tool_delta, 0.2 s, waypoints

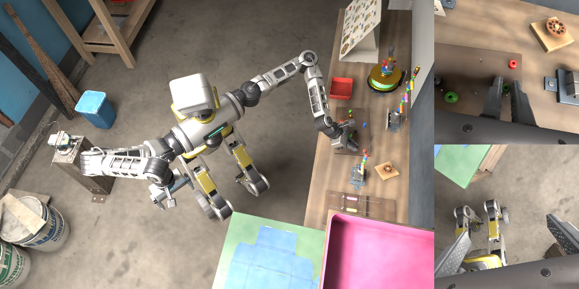R -339 1034 452, 0 100 0, -83 0 -56, 110. L 364 1355 766, 67 71 -22, -31 0 -95, 13. Base. Camera 1388, -16 84 52, 98 19 0

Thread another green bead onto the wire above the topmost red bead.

L500500500500500500495 B500500500
